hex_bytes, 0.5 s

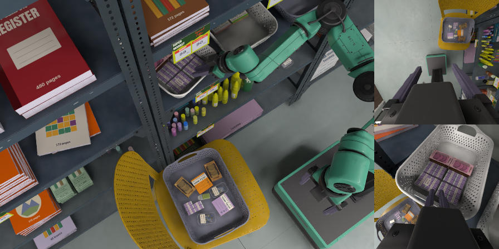R 0 1167 666, -63 74 23, 34 0 94, 12. L 293 956 185, 1 100 0, -55 0 83, 80. Camera 2200, -3 93 37, 100 3 0

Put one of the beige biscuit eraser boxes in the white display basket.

6CD7536F1800800800DA68007FF800800800800000
